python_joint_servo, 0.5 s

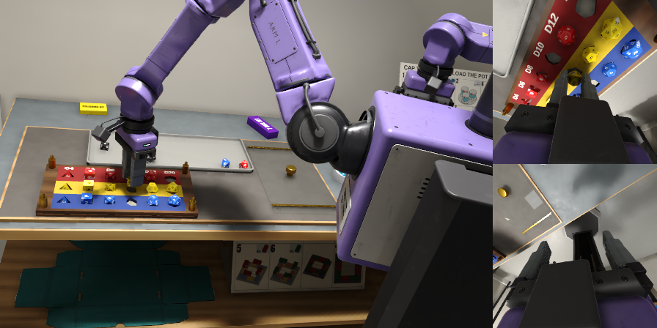R joints 120 19 86 108 86 105 -126, 357 19 1114, 0 0 -100, 0 -100 0, 94. L joints 155 29 -63 116 30 -34 -120, 213 593 911, 0 0 -100, -69 -73 0, 26. Torso joints 769. Base. Camera -661 319 1519, 86 3 -50, 15 -97 19
right.servo_j([2.102, 0.337, 1.495, 1.892, 1.502, 1.834, -2.198])
right.gripper.move(0.094)
left.servo_j([2.704, 0.499, -1.094, 2.031, 0.530, -0.595, -2.088])
left.gripper.move(0.026)
torso.move(0.769)
base.move(0.000, 0.000, 0.000)

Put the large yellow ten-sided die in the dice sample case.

left.servo_j([2.683, 0.550, -1.071, 2.016, 0.517, -0.547, -2.107])
left.gripper.move(0.021)
